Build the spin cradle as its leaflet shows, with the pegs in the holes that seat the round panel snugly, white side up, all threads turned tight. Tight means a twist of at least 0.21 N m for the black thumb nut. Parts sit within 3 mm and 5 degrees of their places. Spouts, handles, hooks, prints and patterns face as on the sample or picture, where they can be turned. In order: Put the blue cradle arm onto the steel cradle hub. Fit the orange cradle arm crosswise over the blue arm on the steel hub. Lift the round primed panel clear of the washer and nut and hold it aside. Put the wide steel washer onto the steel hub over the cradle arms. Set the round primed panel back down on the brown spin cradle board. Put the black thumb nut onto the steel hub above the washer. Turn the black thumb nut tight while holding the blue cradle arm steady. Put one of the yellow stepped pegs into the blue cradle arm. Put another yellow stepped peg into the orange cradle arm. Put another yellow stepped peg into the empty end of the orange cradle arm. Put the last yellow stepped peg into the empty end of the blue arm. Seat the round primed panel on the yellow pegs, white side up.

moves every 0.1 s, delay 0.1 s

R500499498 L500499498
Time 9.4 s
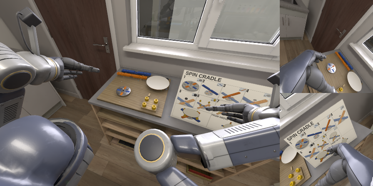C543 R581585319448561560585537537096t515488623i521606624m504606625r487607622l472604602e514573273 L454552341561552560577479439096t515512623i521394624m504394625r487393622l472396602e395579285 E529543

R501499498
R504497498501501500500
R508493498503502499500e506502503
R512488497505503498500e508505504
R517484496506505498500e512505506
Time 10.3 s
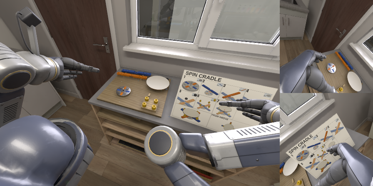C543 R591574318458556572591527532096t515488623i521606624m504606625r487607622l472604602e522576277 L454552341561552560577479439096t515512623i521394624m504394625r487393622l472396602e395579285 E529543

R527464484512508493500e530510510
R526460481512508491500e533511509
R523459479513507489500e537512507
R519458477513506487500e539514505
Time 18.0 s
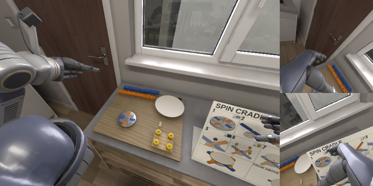C543 R598575292443560556577514563096t515488623i521606624m504606625r487607622l472604602e619588184 L454552341561552560577479439096t515512623i521394624m504394625r487399622l472397603e394579286 E529543

Li502500500r502543447l506554460
Lr502515460l505528455
Lr501501486l501504473
Lr500500498l500500491
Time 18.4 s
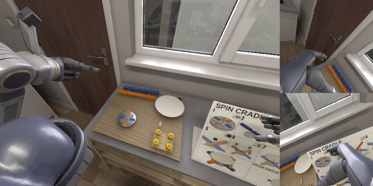C543 R598575292443560556577514563096t515488623i521606624m504606625r487607622l472604602e619588184 L454552341561552560577479439096t515512623i524395624m506394625r490460570l479462567e394579286 E529543

L500501500t500496501i500507501m500504500r500500497l500499495
L505507506500503503500t500488501i500515501m500512500
L511515514499507506500t500489501i500514501m500512500
L516523523499510509500t500487500i500511500m500512500
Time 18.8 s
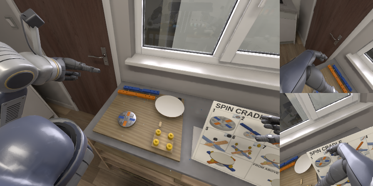C543 R598575292443560556577514563096t515488623i521606624m504606625r487607622l472604602e619588184 L455554343561553559576481438092t515507624i524402626m506399625r490460567l479461560e395580287 E529543

L519528528499511511500t500488500i500511500m500512500e509515510
L521530530499512512500t500487500i500511500m500512500e509512510
L522530530499513512500t500487500i500510500m500512500e510510512
L522530529498513512500t500496500i500505500m500505500e509508514
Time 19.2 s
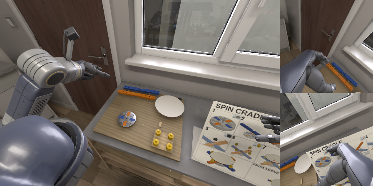C543 R598575292443560556577514563096t515488623i521606624m504606625r487607622l472604602e619588184 L465568356561565545565492424057t515490624i524419626m506416625r490460566l479461560e400588292 E529543

L522531530498512512500t500497500i500503500m500505500e508505515
L522531530499512512500t500497500m500503500e510503516
L522531530499513512500t500493499i500505499m500504499r500499499l500500499e511501518
L522530531499513512500t500498500i500501500m500502500r500499500l501500500e512499520
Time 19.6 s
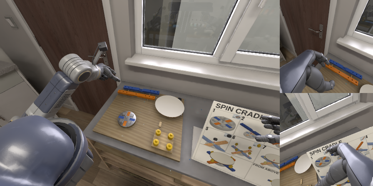C543 R597575292443560556577514563096t515488623i521606624m504606625r487607622l472604602e619588184 L475582369555577531550500413046t515484624i524424626m506423625r490460566l479461560e404589300 E529543

L522530531499512512500t500493499i499504499m500505499r500500499l500500499e512497521
L523531530499512512500t500501500i500498500m500500501r500500501l501500500e514495522
L523531530499513512500m500499500e517495524
L523530531499513512500l500500501e518494525
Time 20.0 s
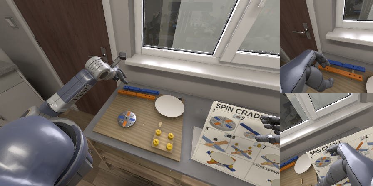C543 R597575292443560556577514563096t515488623i521606624m504606625r487607622l472604602e619588183 L483595380546586521534505406038t515479624i523427625m506426625r490460566l479461559e408588307 E529543

L523530531499512512500e520493525
L523530530499512512500e523493525
L523530530499512512500e526493525
L523531530499513512500e530494525
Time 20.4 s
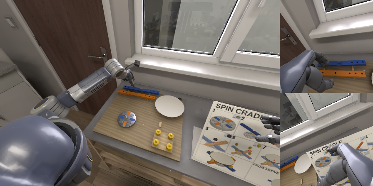C543 R597575292443560556577514563096t515488623i521606624m504606625r487607622l472604602e619588183 L494611395530595509511506401043t515482624i524424625m506424625r490460567l479461560e420584320 E529543

L523531531499513512500e533493524
L523530531499512511500
L523530530499512511500
L522530528499512511500
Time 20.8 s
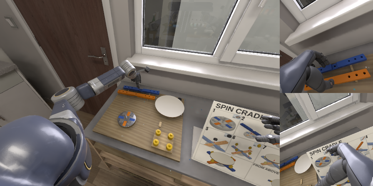C543 R597575291443560556577514563096t515488623i521606624m504606625r487607622l472604602e619588183 L503624407516599503492504400043t515482624i524424625m506424625r490460567l479461560e432582328 E529543

L519528525500510510500
L514523517500507507500
L508516510500504504500
L502508505501502501500
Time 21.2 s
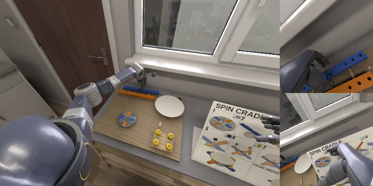C543 R597575291443560556577514563096t515488623i521606624m504606625r487607622l472604602e618588183 L511637418500600499476500403043t515482624i524424625m506424625r490460567l479461560e451582334 E529543

hold
L499499499
L500499499500500500500
L500499499
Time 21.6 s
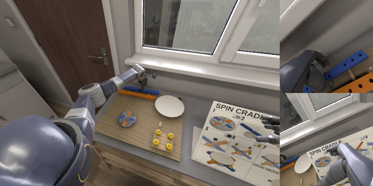C543 R597575291443560556577514563096t515488623i521606624m504606625r487607622l472604602e619588183 L511639419500600500475500403043t515482624i524424625m506424625r490460567l479461560e452582334 E529543

hold
hold
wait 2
L498498498
hold
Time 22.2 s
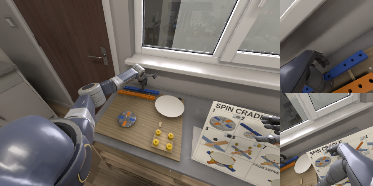C543 R597575291443560556577514563096t515488623i521606624m504606625r487607622l472604602e619588183 L511639419500600500475500403043t515482624i524424625m506424625r490460567l479461560e452582334 E529543

hold
hold
L502506500
L503512500e508501501
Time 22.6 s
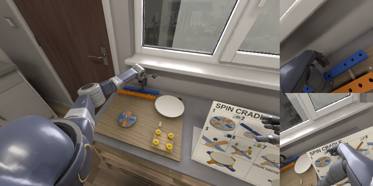C543 R597575291443560556577514563096t515488623i521606624m504606625r487607622l472604602e619588183 L511639419500600500475500403043t515482624i524424625m506424625r490460567l479461560e452583334 E529543

L503516500
L502515501
L501513500
L500508499
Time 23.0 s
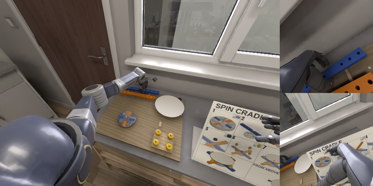C543 R597575291443560556577514563096t515488623i521606624m504606625r487607622l472604602e618588183 L513646419500600500475500403043t515482624i524424625m506424625r490460567l479461560e455584334 E529543

L499504498
hold
hold
Lt500496500i500504500m500504500
hold
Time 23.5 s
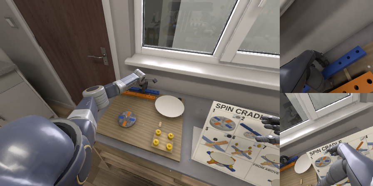C543 R597575291443560556577514563096t515488623i521606624m504606625r487607622l472604602e619588183 L513647419500600500475500403043t515482624i524424625m506424625r490460567l479461560e455585334 E529543

Lt500496500i500504500m500504500
Lt500496500i500504500m500504500
Li500504500m500504500
Lt500497500i500504500m500504500
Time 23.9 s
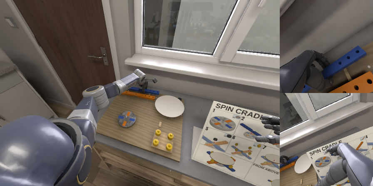C543 R597575291443560556577514563096t515488623i521606624m504606625r487607622l472604602e619588183 L513647419500600500475500403032t515477624i524430625m506429625r490460567l479461560e455585334 E529543

Lt500497500i500504500m500505500
Lt500497500i500504500
Lt500502500i500502500m501500500
Lt501489498i499504499m500504498r500500498l500500499
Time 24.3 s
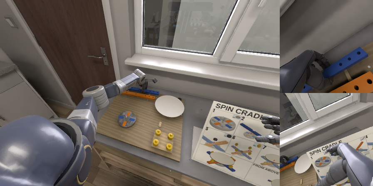C543 R597575291443560556577514563096t515488623i521606624m504606625r487607622l472604602e619588183 L513647419500600500475500403028t515476624i524433625m506433625r490460567l479461560e455585334 E529543

Lt502476493i498510497m500510496r500500497l501500497
Lt503467488i498514495m499515494
Lt503470489i498515495r500500497l501500497
Lt503470489i498516495m499516494r500500497l501500497
